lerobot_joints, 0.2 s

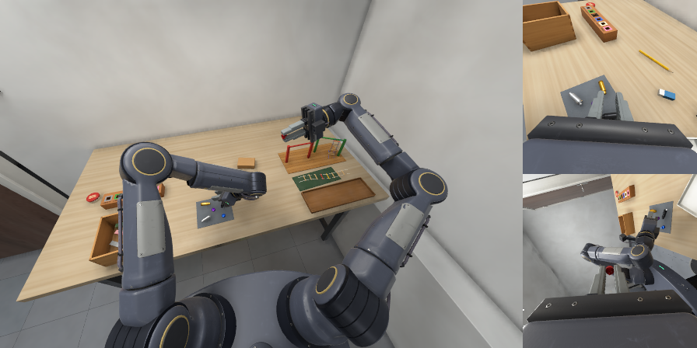R joints 47 61 89 68 -4 90 -152, 490 -153 337, -26 94 -21, -13 -25 -96, 15. L joints -11 61 32 99 94 -100 150, 476 116 73, 32 72 -62, 91 -41 -1, 21. Torso joints 425. Camera 51 -12 675, 65 -9 -76, -14 -99 0
{"right_j1.pos": 46.8, "right_j2.pos": 60.8, "right_j3.pos": 88.5, "right_j4.pos": 68.2, "right_j5.pos": -4.0, "right_j6.pos": 89.9, "right_j7.pos": -152.3, "right_grip.pos": 14, "left_j1.pos": -10.5, "left_j2.pos": 60.6, "left_j3.pos": 31.7, "left_j4.pos": 99.2, "left_j5.pos": 93.6, "left_j6.pos": -99.7, "left_j7.pos": 150.3, "left_grip.pos": 19, "t1.pos": 424.9}

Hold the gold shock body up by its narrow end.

{"right_j1.pos": 46.9, "right_j2.pos": 60.9, "right_j3.pos": 88.5, "right_j4.pos": 68.3, "right_j5.pos": -4.0, "right_j6.pos": 89.8, "right_j7.pos": -152.3, "right_grip.pos": 0, "left_j1.pos": -14.9, "left_j2.pos": 62.1, "left_j3.pos": 25.0, "left_j4.pos": 91.9, "left_j5.pos": 102.1, "left_j6.pos": -99.1, "left_j7.pos": 152.6, "left_grip.pos": 19, "t1.pos": 425.4}
